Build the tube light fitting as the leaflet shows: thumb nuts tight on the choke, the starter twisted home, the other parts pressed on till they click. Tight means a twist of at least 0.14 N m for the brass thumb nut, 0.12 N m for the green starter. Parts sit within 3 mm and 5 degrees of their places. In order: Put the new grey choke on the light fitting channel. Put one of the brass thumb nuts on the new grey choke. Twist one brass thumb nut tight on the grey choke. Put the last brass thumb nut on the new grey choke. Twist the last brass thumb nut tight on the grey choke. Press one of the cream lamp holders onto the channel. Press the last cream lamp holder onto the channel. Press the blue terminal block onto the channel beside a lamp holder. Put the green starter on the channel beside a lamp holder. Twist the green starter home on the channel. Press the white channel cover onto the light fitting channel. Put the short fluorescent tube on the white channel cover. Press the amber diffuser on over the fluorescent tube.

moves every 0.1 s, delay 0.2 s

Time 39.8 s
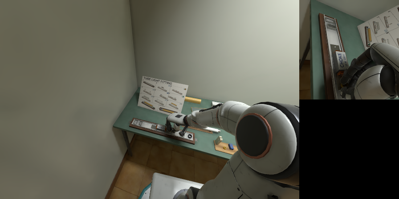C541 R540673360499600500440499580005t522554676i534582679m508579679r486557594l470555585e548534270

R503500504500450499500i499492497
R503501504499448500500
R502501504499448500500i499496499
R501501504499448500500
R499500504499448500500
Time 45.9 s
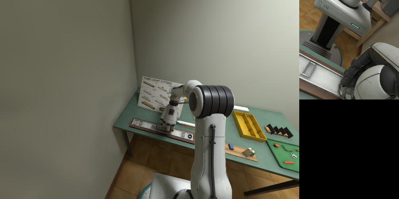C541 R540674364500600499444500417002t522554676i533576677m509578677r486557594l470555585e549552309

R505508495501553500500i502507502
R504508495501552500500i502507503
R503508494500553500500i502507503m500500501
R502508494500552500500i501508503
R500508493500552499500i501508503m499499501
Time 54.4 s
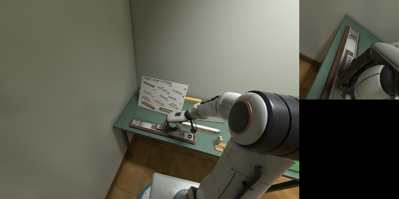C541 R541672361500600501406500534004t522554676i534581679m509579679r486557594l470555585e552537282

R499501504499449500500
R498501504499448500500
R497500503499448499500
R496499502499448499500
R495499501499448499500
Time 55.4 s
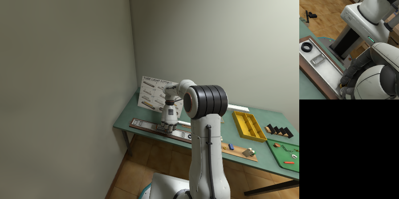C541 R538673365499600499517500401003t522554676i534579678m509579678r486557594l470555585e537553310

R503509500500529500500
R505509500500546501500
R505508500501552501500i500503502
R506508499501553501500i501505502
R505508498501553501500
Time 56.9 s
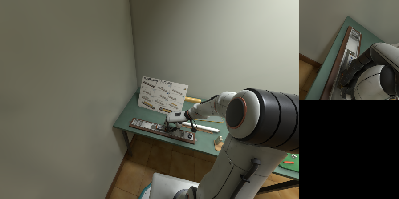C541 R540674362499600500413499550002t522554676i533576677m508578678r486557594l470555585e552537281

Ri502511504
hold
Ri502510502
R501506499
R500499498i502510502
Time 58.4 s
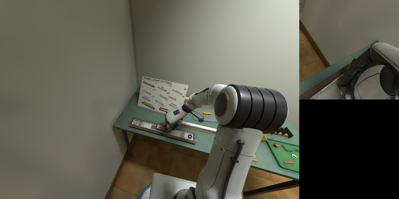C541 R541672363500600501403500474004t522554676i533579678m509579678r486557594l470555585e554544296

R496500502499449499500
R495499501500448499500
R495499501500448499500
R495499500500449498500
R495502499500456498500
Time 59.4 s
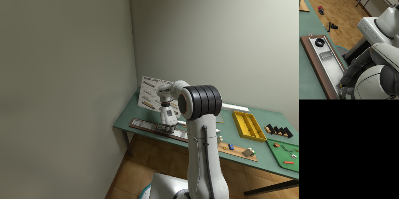C541 R538674365501600499519499402002t522554676i533576677m509578678r486557594l470555585e538554312

R506508499501553501500i501505502
R506508498501554501500
R506507497501554501500i501506502
R506508496501553501500i502507502
R505508495501553501500i502507503
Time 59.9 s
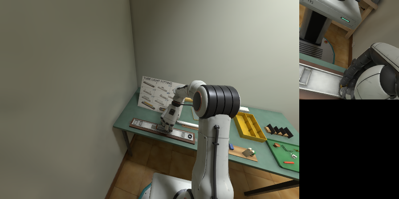C541 R540674364501600499429500430001t522554676i533575677m509579677r486557594l470555585e551550306

R504507494501552501500i502507503
R503507493500553500500i502508503
R502508493500552500500
R500508493500553500500i502508503
R499509493500553499500i502509503
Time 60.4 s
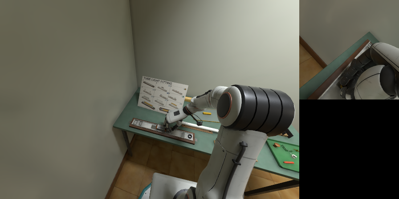C541 R541674363499600500401499512002t522554676i533576677m509579678r486557594l470555585e554541291

R499510493500544499500m499500501
R500510494500523499500i502511503
R501510496499507499500
R501510497i502510503
Ri502510503
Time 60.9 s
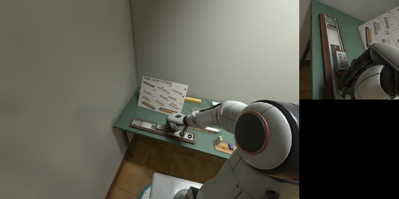C541 R540674361499600501439498580002t522554676i533577677m509579678r486557594l470555585e548534271

R501507497m500499501
R501499497
R500494499499492499500i503510503
R500495502500472499500i502506502
R503498504500456499500i499495499m501500499
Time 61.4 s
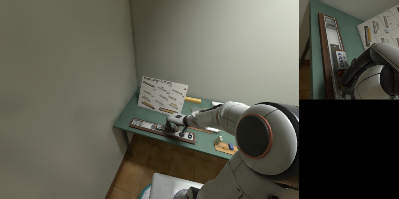C541 R540673360499600501440499580005t522554676i534582679m508579679r486557594l470555585e548534269

R504500505499449500500i498491497
R503500505498447500500m500501499
R501500504498447500500
R500500504499448500500
R499500504499449500500i500499500
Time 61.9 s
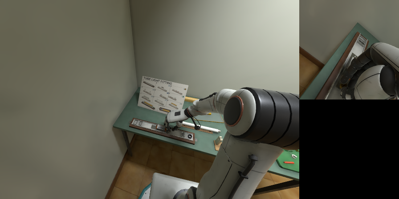C541 R541672362500600501401500514003t522554676i534580678m509578678r486557594l470555585e553540287

R498500504499448500500
R497500503499448499500
R496500502499449499500
R495500502499448499500
R495500501500448498500
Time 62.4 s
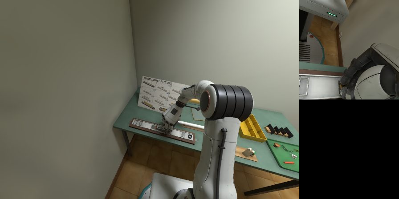C541 R540672364499600501434500425003t522554676i534578678m509579678r486557594l470555585e550550306

R495499500500449498500
R495501499500456499500
R497509499500476499500
R501513499500502499500
R503512500501530500500
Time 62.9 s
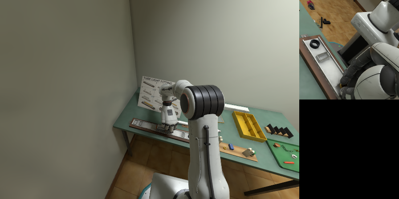C541 R538673365499600500523500403003t522554676i534578678m509579678r486557594l470555585e537553310

R505513501501549500500i500503501
R506513501501555501500i501505502
R506514500501552501500i501506503m501501502
R505514500501542501500i501507503
R504514500501532501500i502508503
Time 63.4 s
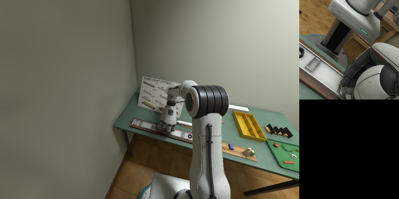C541 R540674365501600499459500409001t522554676i533574676m509578677r486557594l470555585e547553311

R504515499501530501500i502509503
R504515499501529500500i502510504m500502502
R504515498501529500500
R504515497501528500500i502511504
R504516497500529499500m500502502
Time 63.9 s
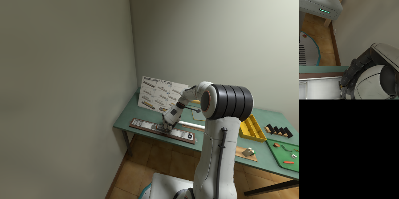C541 R540674364500600499417499444001t522554676i533575676m509578677r486557594l470555585e552550306

R503516497500529499500i503512504
R503517496501528499500i503512504
R503517496500529499500i503513504
R502517496500529499500i503514504
R502517496500530498500m500501502
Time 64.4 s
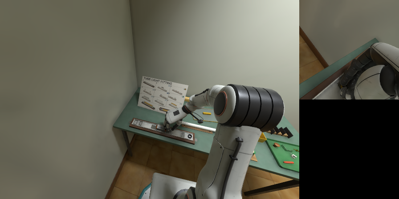C541 R541674363499600500400499495002t522554676i533575677m509579678r486557594l470555585e555543295

R502517495499529498500i504515504
R501517495499528499500
R500517495499529499500i504515504
R500517495499529498500i504516505
R500517495498528498500m499502502
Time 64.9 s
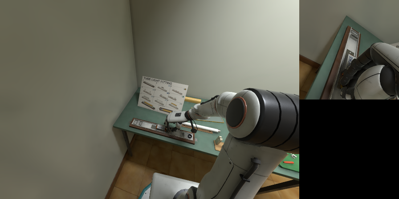C541 R541674362498600501412498547002t522554676i533576677m509579678r486557594l470555585e553537282

R500517495498524499500i504517505
R501517496498514498500i504518505m499502502
R501517496498504498500
Ri504518505m500502502
Ri504519505
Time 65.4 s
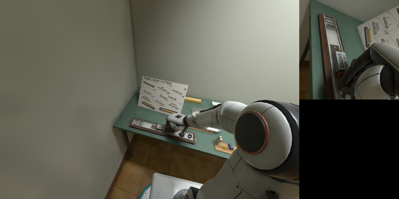C541 R540674362498600502440498580002t522554676i533576677m509578678r486557594l470555585e548534271

hold
R501511498
R501500498i504519505
R500494500498489499500i504518504
R500495503499468499500i502507501m500499499
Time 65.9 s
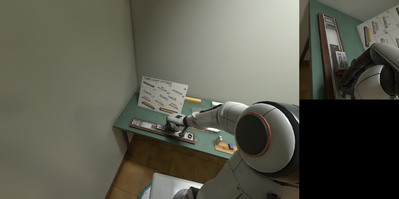C541 R540674361499600502440498580003t522554676i533578678m509579679r486557594l470555585e548534270

R502498504499454499500i499495498
R503501504499449500500i498490497m500499498
R503501504499448500500i498489497
R501501504499449500500i498492498
R500500504499448500500
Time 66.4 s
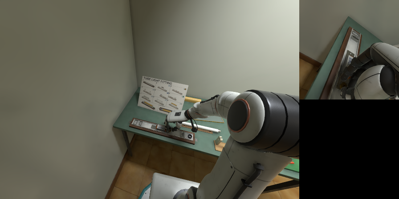C541 R541672361500600501405500530007t522554676i535586680m509579678r486557594l470555585e553538283

R499500504499450500500
R499507503499461500500
R499518502499482499500
R500520499499502499500
R502518499500519500500
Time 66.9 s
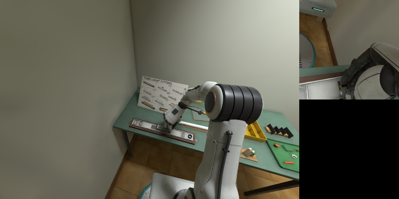C541 R541674364499600500419500441003t522554676i533577677m509579678r486557594l470555585e552549305

R504517499500528500500i501504502
R504516499500531499500i501507503m501501502
R504516498501530499500i502508503
R504516498501530499500i502509503
R504516497500530499500i502510504
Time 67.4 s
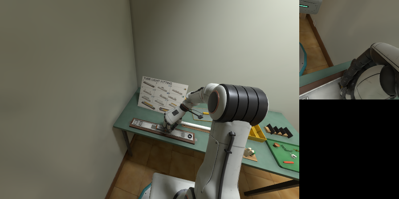C541 R541674363499600499404499471001t522554676i533573676m509578676r486557594l470555585e555546301

R503516497500530498500i502510504m500501502
R503516496500530498500i502511504m500501502
R503517496499531499500i502512505m500501503
R502517496499530499500i502513505
R502517496499530498500
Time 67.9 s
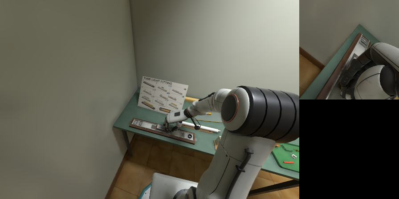C541 R540674362499600500404499527001t522554676i533574676m509579677r486557594l470555585e554539287

R501517496499530498500i502515504m500500502
R501517496499530498500
R502517496498524498500i503516504
R503517496498512498500i503517504
Ri503518504
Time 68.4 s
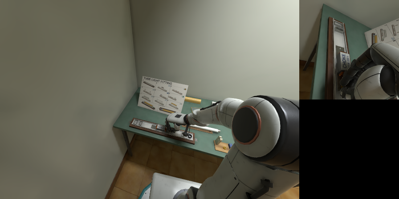C541 R540674362499600502436498577001t522554676i533575677m509579678r486557594l470555585e549534272

Ri503518505
hold
R503510497i504517505
R502499498i504518505m499498502
R502494500498490500500
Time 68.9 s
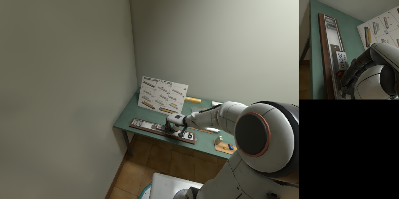C541 R540674361499600502439498580003t522554676i533577677m510580678r486557594l470555585e548534271

R502495502499469500500i500497500m499497500
R503498504499454499500i499493498m500500498
R503500504499449499500i498489497
R503500504499449500500i498492497
R501500504499449500500
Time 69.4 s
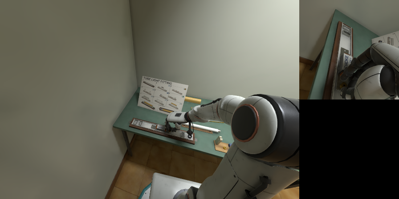C541 R540672361500600501413500548007t522554676i536587681m508578679r486557594l470555585e551536278

R500501505498448500500
R499501504498449500500
R499507503499460500500
R500518501499483500500
R501519499499502500500
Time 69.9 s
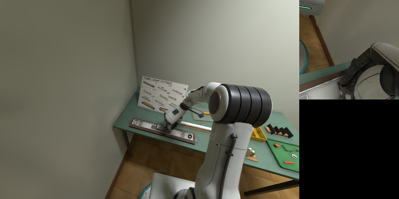C541 R541672363500600501412500453003t522554676i534579678m509578678r486557594l470555585e553547301

R502517499500519499500
R503517499500528499500
R504516498501530499500i501504502m501502501
R504516498501530499500i501506503m501502502
R504516498501531499500i501508504m501502502
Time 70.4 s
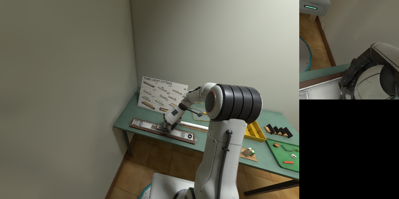C541 R540675364499600499408498461000t522554676i533574676m508577676r486557594l470555585e554548303

R504516498500531499500i501510505m500501503
R504516497499531498500i502512505
R503516497499530498500i502514505
R503516497500530499500i503515505m500498503
R503516496499531499500i503517505
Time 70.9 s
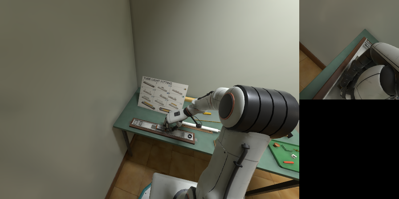C541 R541674363499600500402499521001t522554676i532571676m509581677r486557594l470555585e554540288

R502516497498531498500i504519505m499497503
R502517496498530498500i504518504m499496502
R502517496498531499500i504518504m499495502
R504517496498524499500i501502500m499495502
R505517495497512498500i500501500m498495502
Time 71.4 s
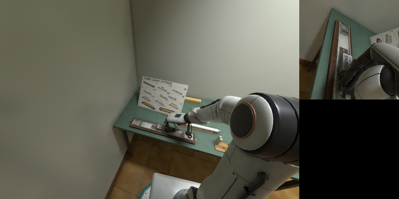C541 R540674362498600502424498565007t522554676i534583680m510582678r486557594l470555585e551535276

R506517496497505498500m498494502
R506517496i500501501m498493502
hold
Ri501501501m498493501
R507511496t500494500i500509500m498500501
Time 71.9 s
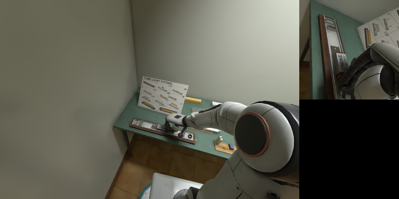C541 R539674362499600503439497579006t522554676i534581678m509581678r486557594l470555585e549534271

R507500496t500491500i500513500m498504501
R511484496498503499500i500507499m499507501
R519467496503504499500i500500499m500507500
R530462494506506499500m501504499
R541468492508509499500i500498500
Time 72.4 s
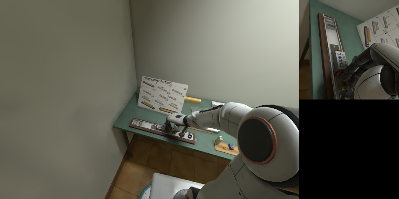C541 R541671360500600502441498580020t522546676i534591679m507584679r486557594l470555585e547533266

R547476491508510498500m501500499
R550479490507511498500
R551482489505512498500
R551486487504513497500
R551489485502513498500
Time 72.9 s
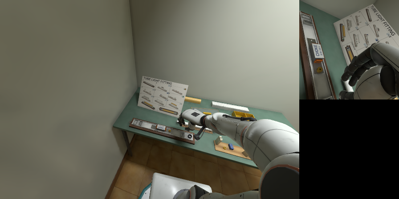C541 R566654356503598518456485588021t522545676i534588678m509587678r486557594l470555585e540532247

R553491483501515499500
R552493482500516499500
R552496480498516500500
R552500480496516501500
R551503480494517502500
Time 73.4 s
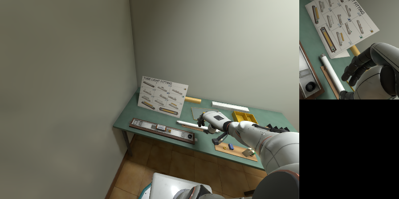C541 R591649349509597521477481596021t522545676i534588678m509587678r486557594l470555585e537533247

R551506480493517503500
R551510480492516505500
R546517482492515506500
R540523484492513505500
R527523489494509503500
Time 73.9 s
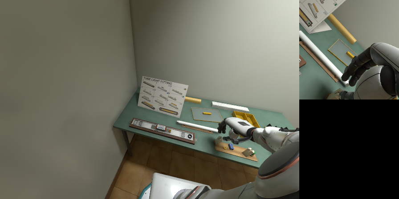C541 R619652337505599509508491599021t522545676i534588678m509587678r486557594l470555585e545532254

R512518495
R502510498499502499500
R499504499
R499500500
hold
